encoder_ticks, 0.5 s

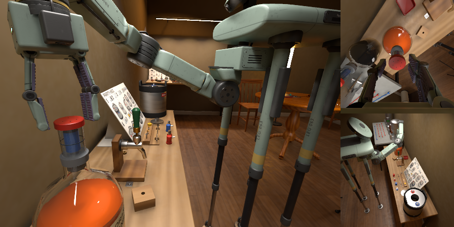R joints 1 113 -80 64 -64 103 125, 690 361 319, -10 14 -99, -82 -58 0, 56. Torso joints 612. Base. Camera 578 640 403, -19 -94 -29, -98 19 3
2063,3337,1137,2777,1323,3221,3467,56,612,0,0,2048

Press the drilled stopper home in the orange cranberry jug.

2083,3310,1126,2828,1311,3184,3481,56,612,0,0,2048
